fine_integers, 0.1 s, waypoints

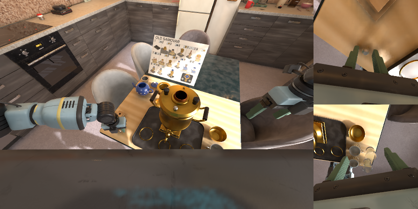R 331 -383 1053, 0 -1 -100, 0 -100 1, 88. L 378 216 788, 1 1 -100, 12 -99 -1, 34. Base. Head 0 54. Camera 145 0 1377, 58 0 -81, 0 -100 0
33085,-38319,105274,31363,-29,-19,8798,37797,21641,78845,-31260,-1814,-123,3376,0,0,0,-12,9502

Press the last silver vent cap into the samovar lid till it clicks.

33074,-38329,105293,31381,10,-38,8798,37782,21611,78905,-31359,-1675,-119,0,-22,4,-2,14,9442
